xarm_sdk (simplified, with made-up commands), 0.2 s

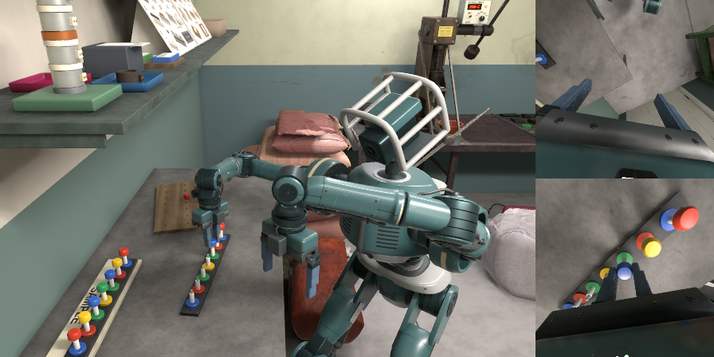R 368 -392 72, 0 -1 -100, -99 -14 0, 26. L 492 43 232, 0 0 -100, 0 100 0, 110. Base. Camera 1004 509 752, -64 -66 -40, -72 70 0
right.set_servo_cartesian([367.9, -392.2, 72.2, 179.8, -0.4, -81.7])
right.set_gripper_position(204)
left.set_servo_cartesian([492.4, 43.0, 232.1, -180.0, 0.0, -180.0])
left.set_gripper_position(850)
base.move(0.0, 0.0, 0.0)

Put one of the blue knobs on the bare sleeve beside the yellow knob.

right.set_servo_cartesian([368.1, -392.3, 66.5, 179.8, -0.4, -81.8])
right.set_gripper_position(165)
left.set_servo_cartesian([492.4, 42.9, 232.0, -180.0, 0.0, -180.0])
base.move(0.0, -0.1, 0.0)
